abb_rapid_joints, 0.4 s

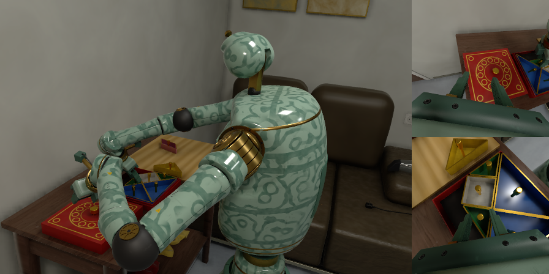R joints 82 0 -91 40 117 -132 28, 552 -144 815, -25 -44 -86, -87 49 1, 40. L joints 55 62 -54 123 69 -67 -132, 531 222 938, 61 -33 -72, -49 -87 -1, 50. Torso joints 288. Base. Camera -53 1014 1529, 24 -89 -37, -96 -29 6
T_ROB_R: MoveAbsJ [81.6,0.4,-90.8,40.1,117.5,-131.9,28.3], vmax, fine, tool0;
T_ROB_R: g_MoveTo 39.9;
T_ROB_L: MoveAbsJ [55.3,62.0,-53.9,123.1,69.3,-66.9,-132.4], vmax, fine, tool0;
T_ROB_L: g_MoveTo 49.7;
Set_torso [287.9];
Set_base [0.0,0.0,0.0];

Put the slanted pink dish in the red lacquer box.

T_ROB_R: MoveAbsJ [83.4,2.6,-91.0,44.9,121.6,-135.4,32.5], vmax, fine, tool0;
T_ROB_L: MoveAbsJ [55.3,62.0,-53.9,123.1,69.3,-66.9,-132.3], vmax, fine, tool0;
Set_base [0.1,0.0,0.0];
